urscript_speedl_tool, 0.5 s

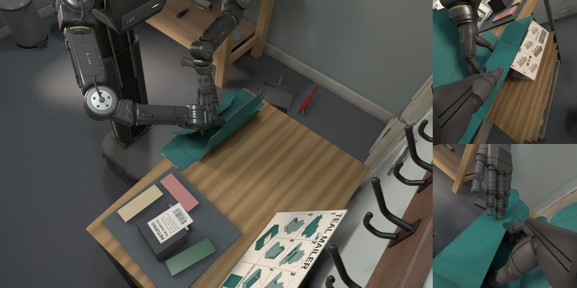R 46 1034 766, 0 100 0, 70 0 71, 67, tips 10 2 105, 17 84 106, 2 81 105, -10 83 102, -24 83 88. L 14 1027 918, -2 99 11, -28 -11 95, 27, tips 47 -87 63, 23 -121 82, 4 -132 82, -15 -122 82, -33 -101 75. Base. Camera 1868, 6 83 56, 100 -7 0

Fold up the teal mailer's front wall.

speedl(in_tool([-0.003, 0.000, 0.002, 0.00, 0.00, 0.00]), a=5) # right
rq_move(24) # right
set_thumb([0.000, 0.000, 0.000]) # right
set_index([0.000, 0.000, 0.000]) # right
set_middle([0.000, 0.000, 0.000]) # right
set_ring([0.000, 0.000, 0.000]) # right
set_little([0.000, 0.000, 0.000]) # right
speedl(in_tool([0.023, 0.027, -0.061, 0.21, 0.00, 0.01]), a=5) # left
rq_move(217) # left
set_thumb([0.000, 0.000, 0.000]) # left
set_index([0.000, 0.000, 0.000]) # left
set_middle([0.000, 0.000, 0.000]) # left
set_ring([0.000, 0.000, 0.000]) # left
set_little([0.000, 0.000, 0.000]) # left
set_base([0.000, 0.000, 0.000])
